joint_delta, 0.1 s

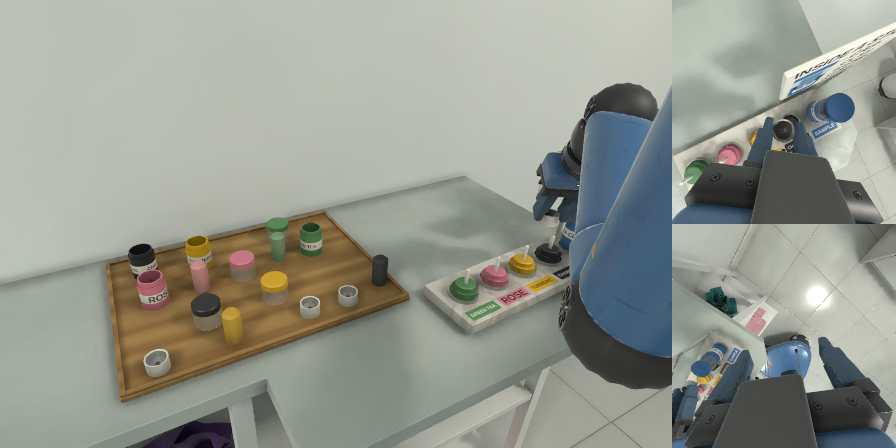R joints 0 38 77 0 -115 10, 637 -214 205, 0 0 -100, -17 -99 0, 94. L joints -19 9 102 -9 -84 16, 568 82 123, 48 -1 -88, -3 -100 -1, 30. Torso joints 764. Base. Camera -103 397 475, 86 6 -51, 8 -100 1

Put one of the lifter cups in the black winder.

R500500501500499500500 L483510469498521511496 B500500500
